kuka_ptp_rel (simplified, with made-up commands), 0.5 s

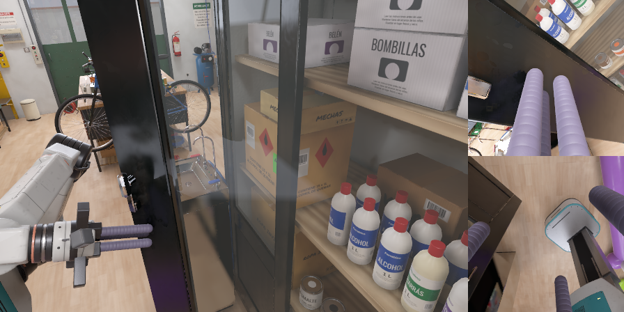R joints 160 10 13 74 132 108 155, 613 -243 1323, 0 0 -100, 0 -100 0, 116. L joints 152 17 65 91 -54 -135 106, 625 154 1486, 66 69 -30, 44 -68 -59, 15. Torso joints 754. Camera 969 -200 1889, -34 82 -46, 93 36 -5

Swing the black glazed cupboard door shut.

R: PTP_REL {A1 0.04, A2 0.06, A3 -0.02, A4 0.06, A5 0.01, A6 -0.05, A7 -0.01}
L: PTP_REL {A1 -1.25, A2 12.37, A3 0.34, A4 7.38, A5 -9.79, A6 0.26, A7 -5.86}
L: GRIP(15.6)
